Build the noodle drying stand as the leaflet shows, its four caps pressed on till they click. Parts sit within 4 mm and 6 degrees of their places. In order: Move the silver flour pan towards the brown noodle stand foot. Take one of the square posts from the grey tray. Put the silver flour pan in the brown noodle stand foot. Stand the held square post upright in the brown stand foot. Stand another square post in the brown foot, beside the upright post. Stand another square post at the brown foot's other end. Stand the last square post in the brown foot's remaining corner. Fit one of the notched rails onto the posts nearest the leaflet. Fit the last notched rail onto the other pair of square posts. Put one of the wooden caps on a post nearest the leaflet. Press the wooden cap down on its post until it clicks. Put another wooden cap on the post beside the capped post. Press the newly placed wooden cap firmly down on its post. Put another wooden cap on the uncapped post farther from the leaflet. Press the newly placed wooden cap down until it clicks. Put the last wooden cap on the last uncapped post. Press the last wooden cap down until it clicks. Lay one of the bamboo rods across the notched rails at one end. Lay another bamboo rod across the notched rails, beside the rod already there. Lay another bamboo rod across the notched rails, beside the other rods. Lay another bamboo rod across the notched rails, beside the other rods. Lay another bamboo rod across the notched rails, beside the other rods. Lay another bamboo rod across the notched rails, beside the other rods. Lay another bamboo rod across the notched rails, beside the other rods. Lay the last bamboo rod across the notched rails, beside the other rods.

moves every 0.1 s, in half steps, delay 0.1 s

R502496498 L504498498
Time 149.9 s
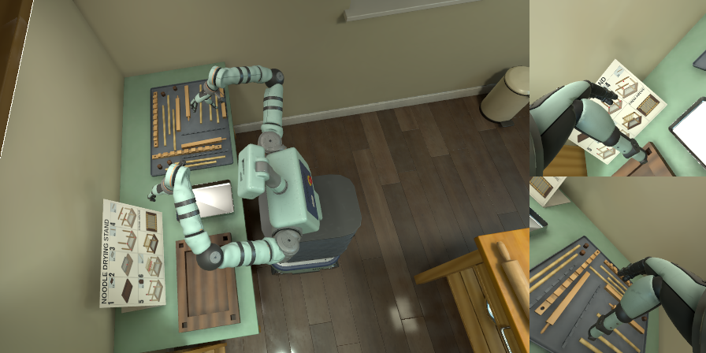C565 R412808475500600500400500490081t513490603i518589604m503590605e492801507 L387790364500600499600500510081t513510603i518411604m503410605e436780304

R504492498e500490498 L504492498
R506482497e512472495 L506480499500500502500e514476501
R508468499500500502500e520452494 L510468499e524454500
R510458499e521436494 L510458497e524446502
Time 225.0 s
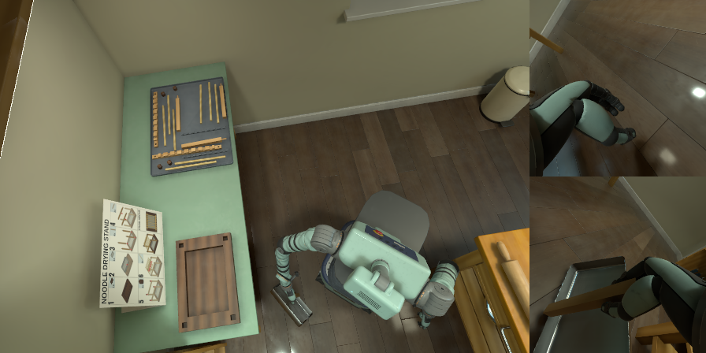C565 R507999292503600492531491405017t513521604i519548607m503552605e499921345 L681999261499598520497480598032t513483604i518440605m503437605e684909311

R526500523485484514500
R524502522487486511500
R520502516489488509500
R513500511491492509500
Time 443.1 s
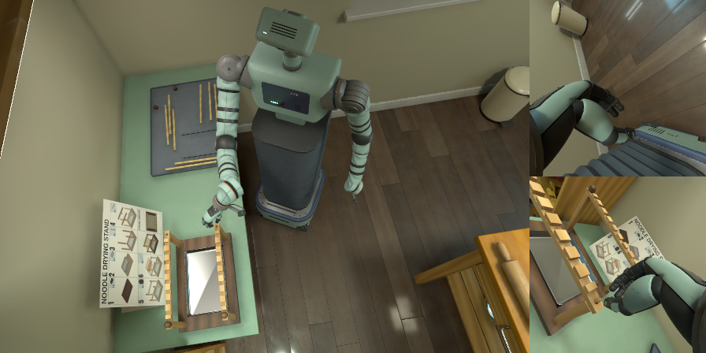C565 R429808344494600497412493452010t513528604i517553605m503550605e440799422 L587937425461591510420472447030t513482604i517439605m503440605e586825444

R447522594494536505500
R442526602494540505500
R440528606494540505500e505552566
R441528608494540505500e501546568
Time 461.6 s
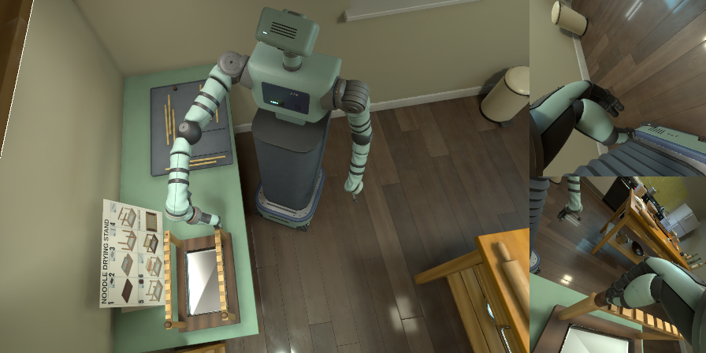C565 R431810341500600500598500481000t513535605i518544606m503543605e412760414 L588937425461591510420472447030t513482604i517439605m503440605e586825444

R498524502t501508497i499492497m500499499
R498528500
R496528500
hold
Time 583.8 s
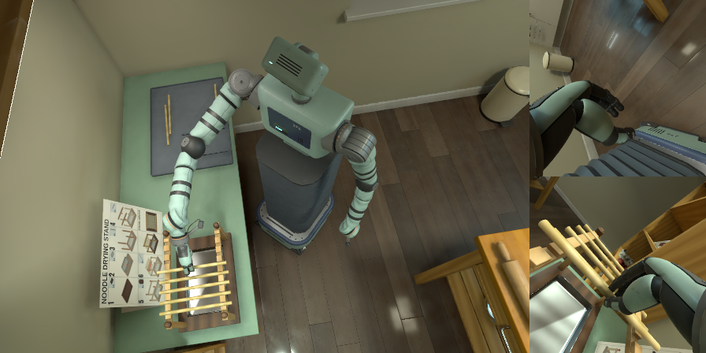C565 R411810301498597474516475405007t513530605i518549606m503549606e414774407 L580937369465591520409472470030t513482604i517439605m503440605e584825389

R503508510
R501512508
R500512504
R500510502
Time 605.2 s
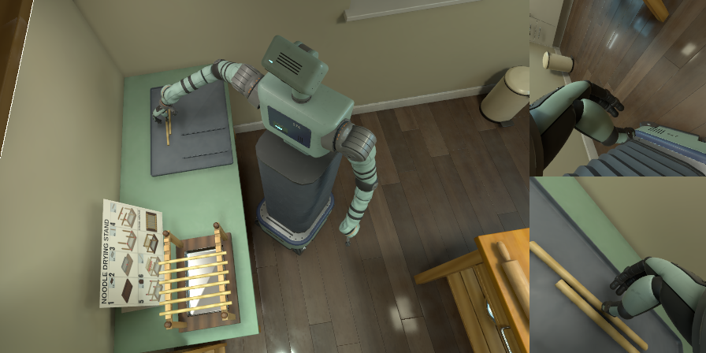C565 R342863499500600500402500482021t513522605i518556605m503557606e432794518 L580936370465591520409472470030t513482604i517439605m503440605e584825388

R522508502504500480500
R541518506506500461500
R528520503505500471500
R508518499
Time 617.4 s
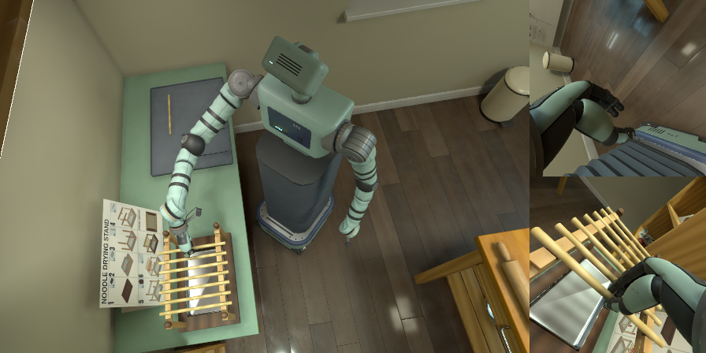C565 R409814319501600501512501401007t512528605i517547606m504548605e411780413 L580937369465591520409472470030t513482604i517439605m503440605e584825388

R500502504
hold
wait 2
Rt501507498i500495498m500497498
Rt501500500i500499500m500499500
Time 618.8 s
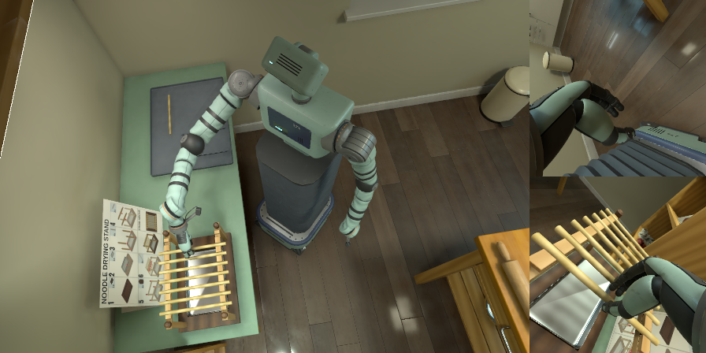C565 R409811320501600501511500401021t512522605i518555606m503556605e410780414 L580937369465591520409472470030t513482604i517439605m503440605e584825388

R477488569499514486500
R469506592500520482500t500501500
R462520606500524480500
R461528612500526480500e477540613
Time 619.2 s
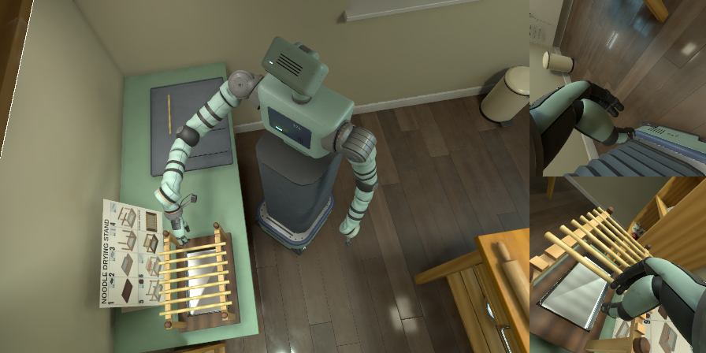C565 R404809333510600499500499400024t512521604i518558606m503557605e403784428 L580937369465591520409472470030t513482604i517439605m503440605e584825388

R461530614500526482500
R461530616500526482500
R463530614502528484500
R463530614503528486500
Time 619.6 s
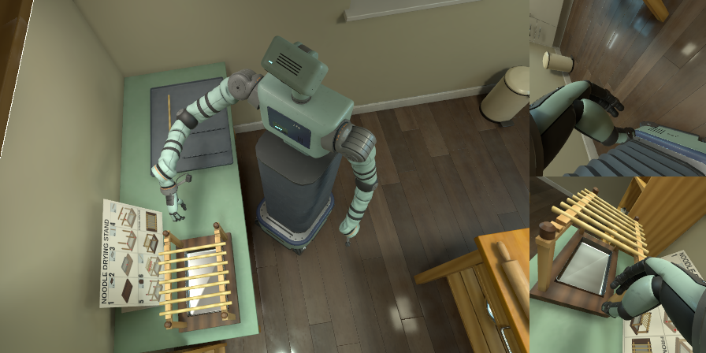C565 R396816358523597494480499402023t513522605i518558606m503557605e399791454 L580936369465591520409472470030t513482604i517439605m503440605e584825388

R463530614503528488500e513504613
R463530616503528488500e521500610
R463530616503530490500e527494608
R465530614503530492500e532488601
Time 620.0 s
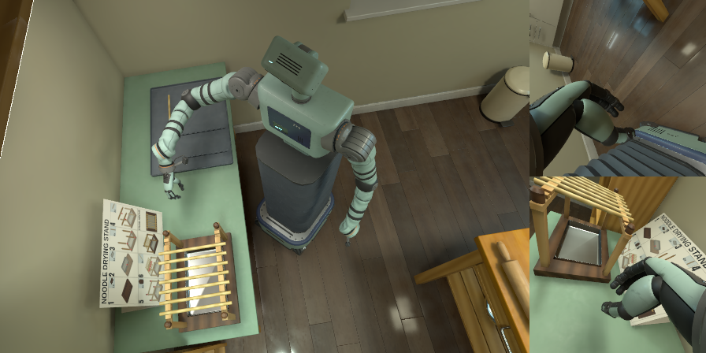C565 R388822383531595490459503409023t513522605i518558606m503557605e402792479 L580937369465591520409472470030t513482604i517439605m503440605e584825388

R465530614505528493500e536484595
R465530614506528495500
R465530614506528497500
R463530614506528499500
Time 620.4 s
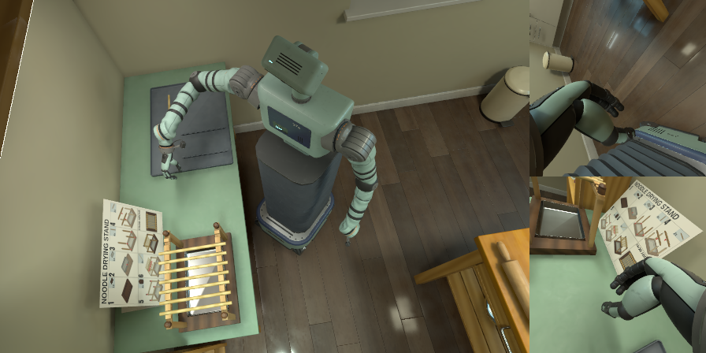C565 R380829408533593485440508420023t513522605i518558606m503557605e410789500 L580936369465591520409472470030t513482604i517439605m503440605e584825388

R463530614506528499500e549488563
R465530614508528501500e550492555
R465532614508528503500e547492548
R465530612509526505500e546494542
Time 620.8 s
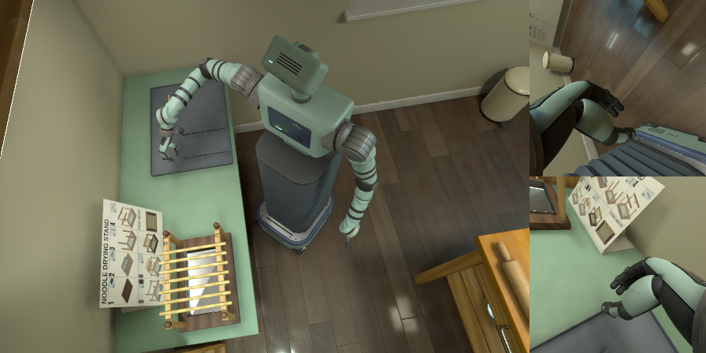C565 R372836433529594482425511435023t513522605i518558606m503557605e420786515 L580936369465591520409472470030t513482604i517439605m503440605e584825388

R465530612511526505500e542494534
R465530614511526505500e539496528
R465530614511524507500e536500522
R465530612513524509500
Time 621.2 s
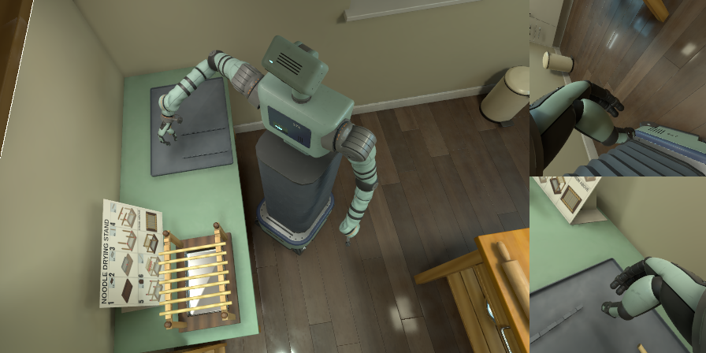C565 R364843458523596482413512452023t513522605i518558606m503557605e430784523 L580936369465591520409472470030t513482604i517439605m503440605e584825388

R465530612513522511500
R465530612513520511500
R465530612513520511500
R467530612515520513500
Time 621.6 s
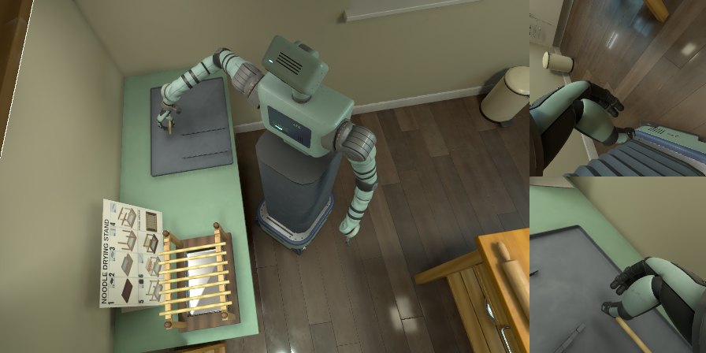C565 R356850483514598487406509467023t513522605i518558606m503557605e435785526 L580936370465591520409472470030t513482604i517439605m503440605e584825388

R469528610515518513500
R470526603513516513500
R475524587513514511500
R479520568511510509500
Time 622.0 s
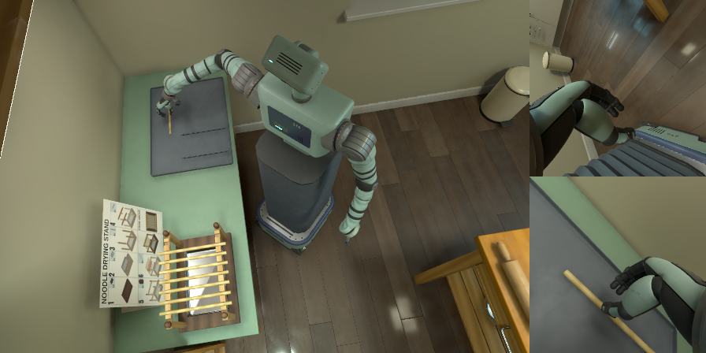C565 R348856507504600495402503481023t512522605i518558606m503557605e437787525 L580936370465591520409472470030t513482604i517439605m503440605e584825388

R488522539507506505500
R497526512
R502516502
hold
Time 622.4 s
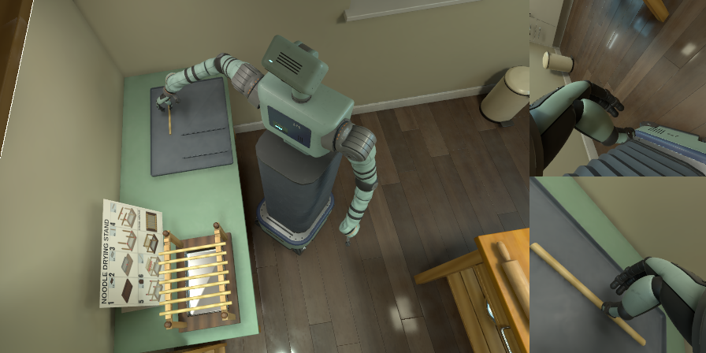C565 R345862517501600499401500485023t512522605i518558606m503557605e435790522 L580936370465591520409472470030t513482604i517439605m503440605e584825388

R500498498
hold
R500498498
R500508496502500500500
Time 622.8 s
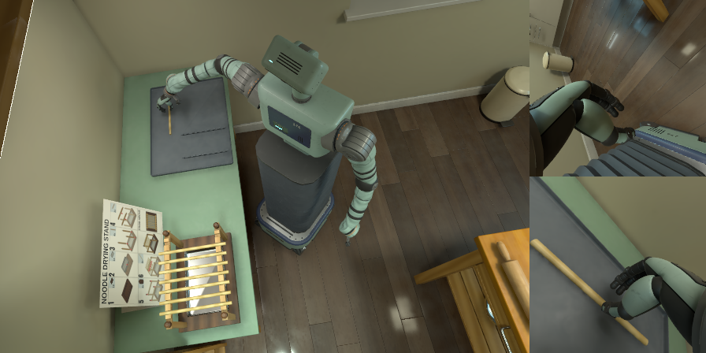C565 R345863517500600500401500486023t512522605i518558606m503557605e435791522 L580936370465591520409472470030t513482604i517439605m503440605e584825388

R499518494
R500524496
R500528496
R500524496
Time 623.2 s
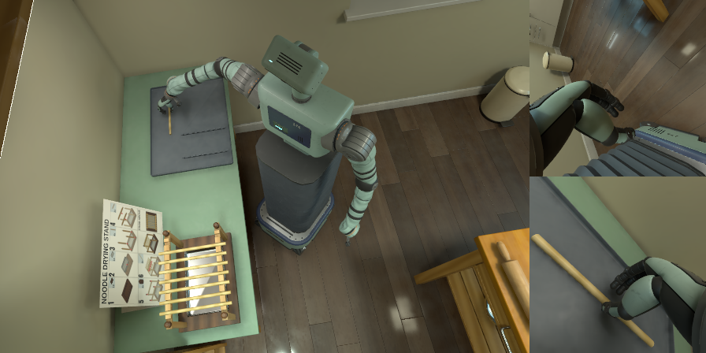C565 R345867516500600500401501486023t512522605i518558606m503557605e434793520 L580936370465591520409472470030t513482604i517439605m503440605e584825388

R500518498
R502508498
hold
R502502500502500500500
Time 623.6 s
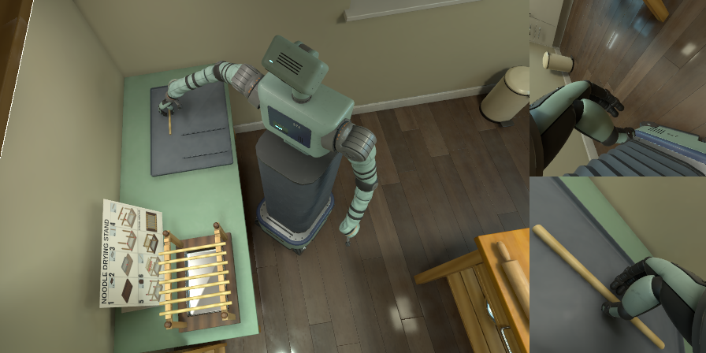C565 R345871516500600500401500486023t512522604i517557606m503557605e433796517 L580936369465591520409472470030t513482604i517439605m503440605e584825388

Ri501499500
hold
Rt500503500i500496500m500497500
R502502498t500505500i500494500m500495500
R502502496m500495500
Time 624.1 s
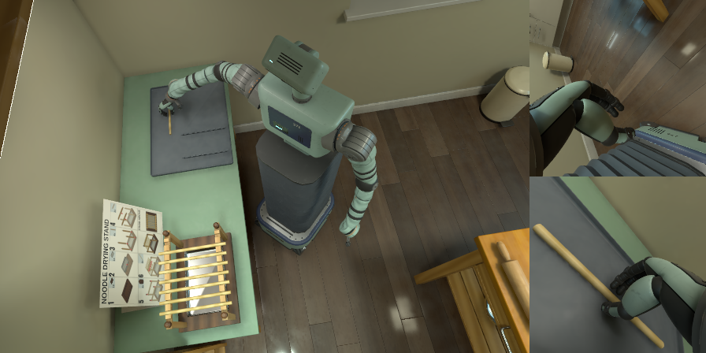C565 R345871516500600501401500486023t513522605i518557606m503557605e433796517 L580937369465591520409472470030t513482604i517439605m503440605e584825388

Rt500505500i500492499m500494500
Rt500505500i500491499m500494500
Ri500491499m500494500
Rt500500499i500491499m500499500
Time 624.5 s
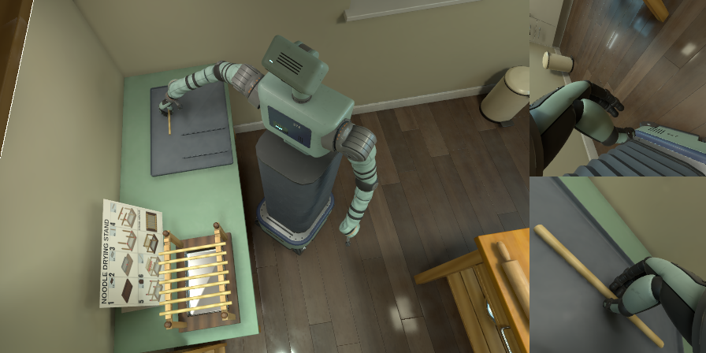C565 R344871516499600501401499486012t513528605i517555606m503550606e433796517 L580936370465591520409472470030t513482604i517439605m503440605e584825388

Ri500490499m500500499
Ri500489499
Rt500504500i500493498m500496499
Rt501508499i500491496m500495499
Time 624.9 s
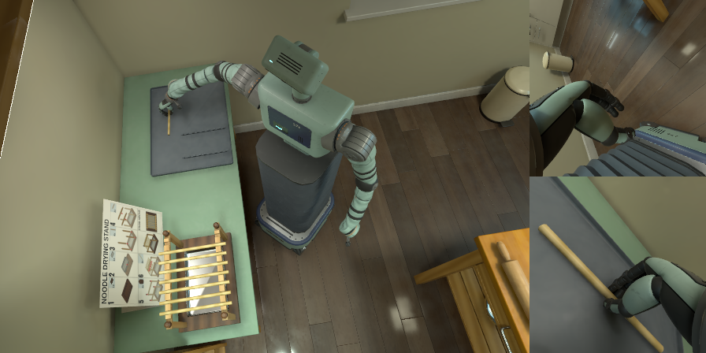C565 R344871516499600501401499486011t513527604i517551608m503550606e433796517 L580936369465591520409472470030t513482604i517439605m503440605e584825388

Rt501512497i500491496m500494498
Rt501513496m500496498
R504500500t501513496i499489496m501494498
R504494500i499489496
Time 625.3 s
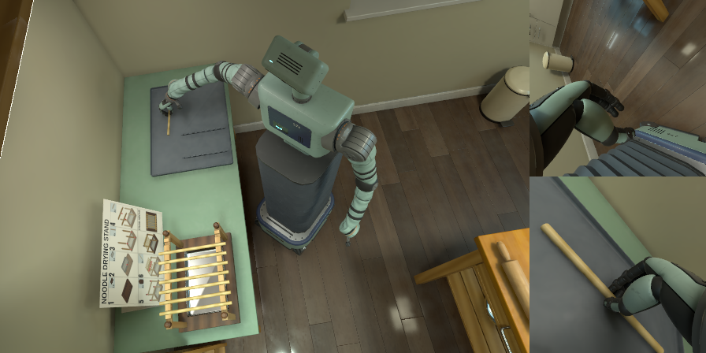C565 R345871516499600501401500486007t513529604i518549606m503548606e433796517 L580937369465591520409472470030t513482604i517439605m503440605e584825388

R502480500
R500464498
R502452498
R502446498i500492497
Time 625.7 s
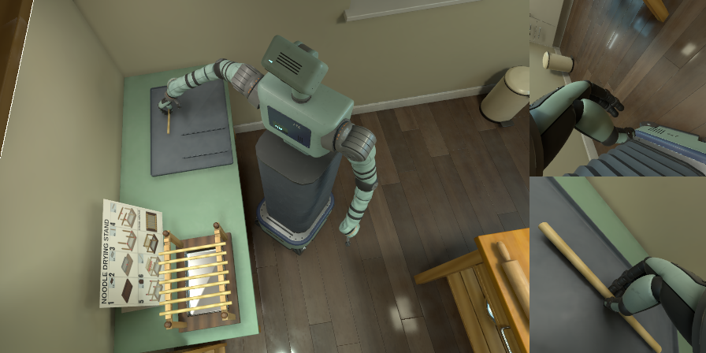C565 R345868516500600501401500486007t513528605i518548606m504547606e434793519 L580936370465592520409472470030t513482604i517439605m503440605e584825388

R502464498
hold
hold
hold
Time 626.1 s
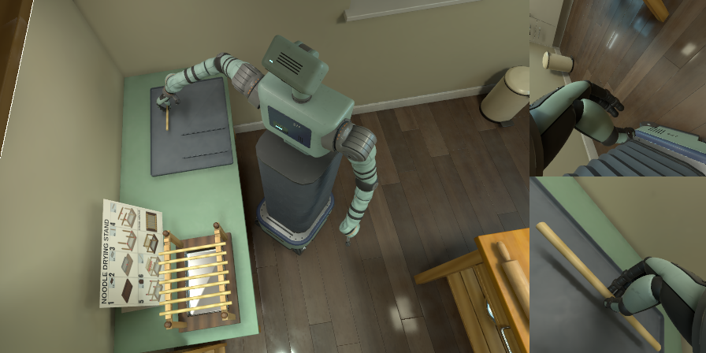C565 R345861516500600501401500486007t513528605i518548606m504548606e435789523 L580936370465591520409472470030t513482604i517439605m503440605e584825388

hold
hold
R504494496
R503494494
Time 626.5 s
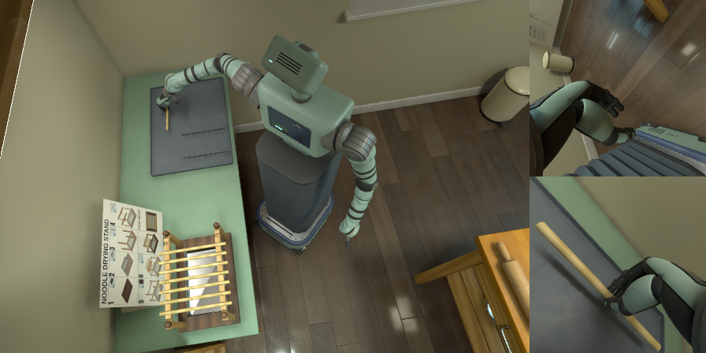C565 R345861516500600501401500486007t513528605i519548606m504548606e435789523 L580936370465591520409472470030t513482604i517439605m503440605e584825388

hold
hold
R506474479498498498500
R514448460496494496500
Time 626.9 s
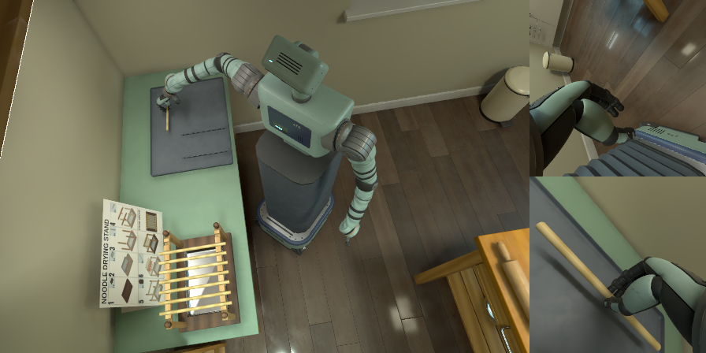C565 R345860515500600500401501485007t513528605i519548606m504548606e435789523 L580936370465592520409472470030t513482604i517439605m503440605e584825388

R520432444495492494500e511466525
R523424427493490491500t502514496i499493498m500494497e506464521
R528426415493488489500
R529430407491486489500
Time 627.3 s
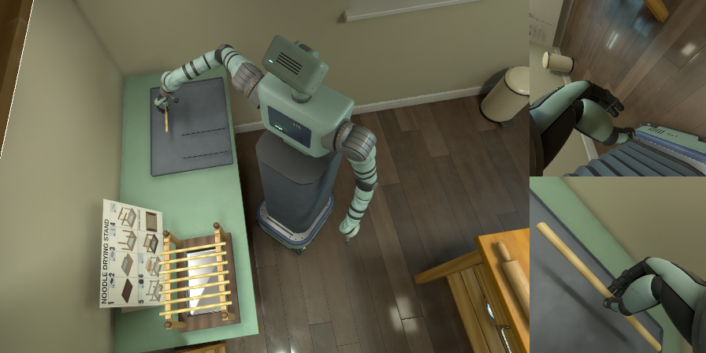C565 R350845501505600497402505479007t513529605i518548606m504548606e438782528 L580936370465591520409472470030t513482604i517439605m503440605e584825388

R532438398489482487500
R534446394489480487500
R533452392491480487500
R535452390491478489500
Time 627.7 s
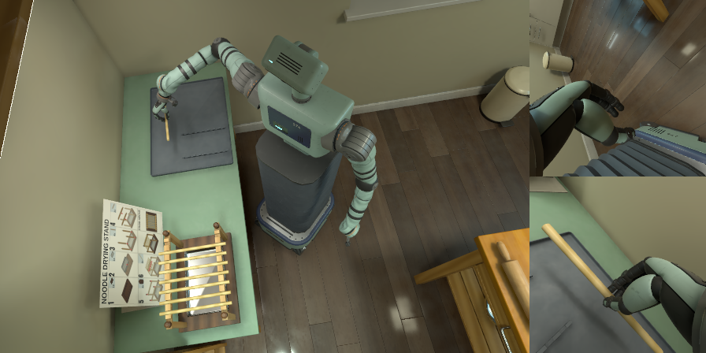C565 R357833479515599491407511466006t514529605i518548607m504547606e434774530 L580936370465591520409472470030t513482604i517439605m503440605e584825388

R535454388489476491500
R537456388489476491500
R537458388491474491500
R537458388491474493500
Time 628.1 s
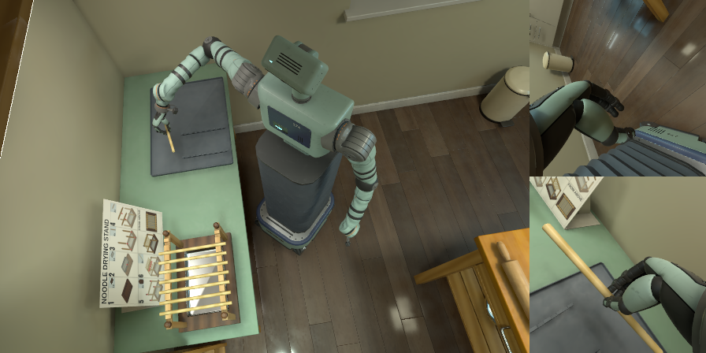C565 R365824455523597488415514449006t514529605i518548607m504547606e426769526 L580936369465591520409472470030t513482604i517439605m503440605e584825388

R537458386491472495500
R537460386491472495500e443490449
R537462386494472497500e444492447
R537462388494470499500e443494437
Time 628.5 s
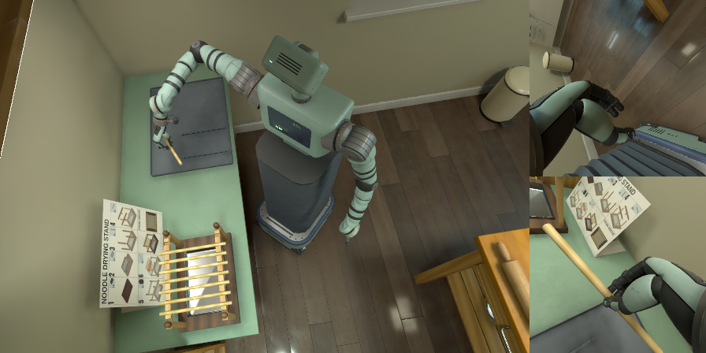C565 R373816431529595489428514432006t514529605i518549607m504547606e414765518 L580936369465592520409472470030t513482604i517439605m503440605e584825388

R539462386492468501500e447504433
R539464386492468503500e450516425
R539466386494470503500e453530414
R539464384494470505500t500514495i499491497m500493497e458536404
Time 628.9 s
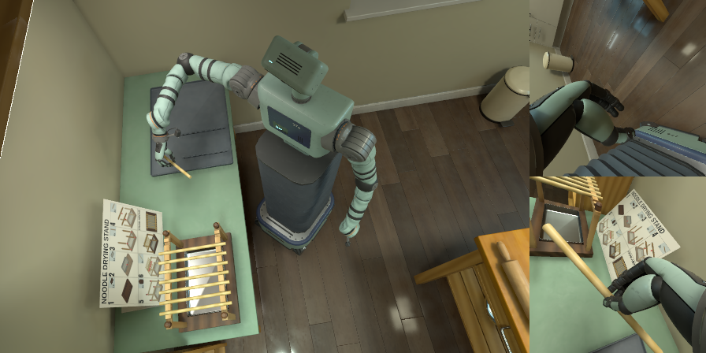C565 R381809406530595493446511417006t514529605i518549607m504547606e402766502 L580936369465591520409472470030t513482604i517439605m503440605e584825388

R541466383495468507500e463536395
R541468385495468509500e471530390
R541470385495468511500e480528383
R543470383495468515500
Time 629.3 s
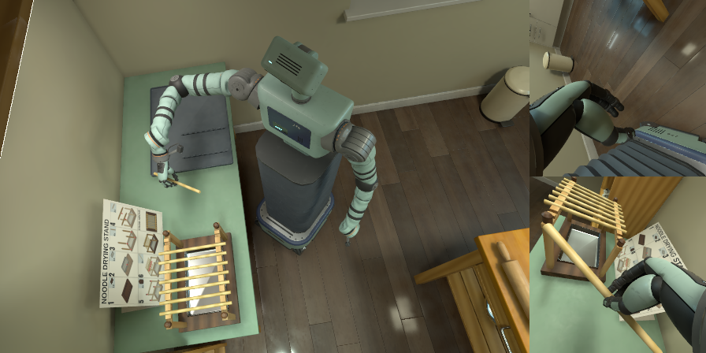C565 R389803381526596497467506406006t514529605i518548606m504547606e393773479 L580936369465592520409472470030t513482604i517439605m503440605e584825388

R545474383496468517500
R543478385496468517500
R543484387496468519500
R543492389496470520500
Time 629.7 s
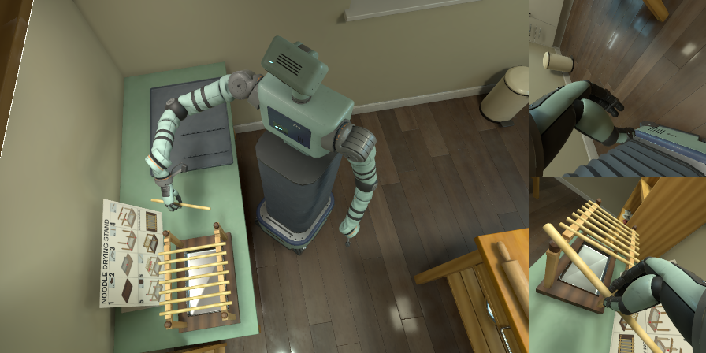C565 R398799356515599501490502400006t514529605i518548606m504547606e392776452 L580937369465591520409472470030t513482604i517439605m503440605e584825388

R542506395496472520500
R539518404496474520500
R532526422496480519500
R524530441495484515500
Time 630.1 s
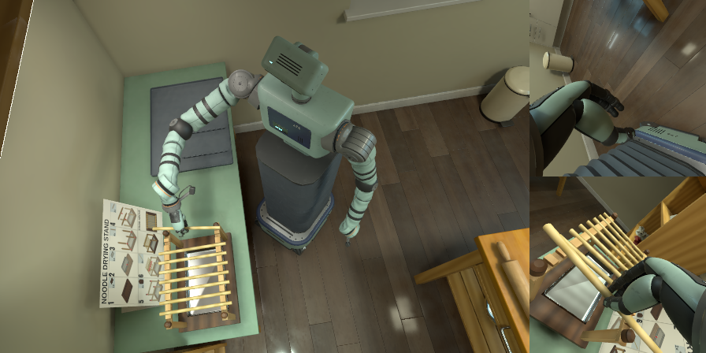C565 R406802333501600501511501401006t514529605i518548606m504547606e399776428 L580937369465591520409472470030t513482604i517439605m503440605e584825388

R513532469
R503530492
R500518502
hold
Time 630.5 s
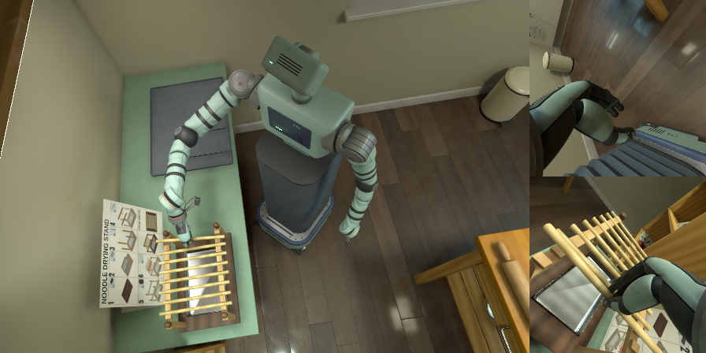C565 R408809327496600500516501401006t514529605i518548606m504547606e404778421 L580937369465591520409472470030t513482604i517439605m503440605e584825388

hold
hold
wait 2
R498496504
hold
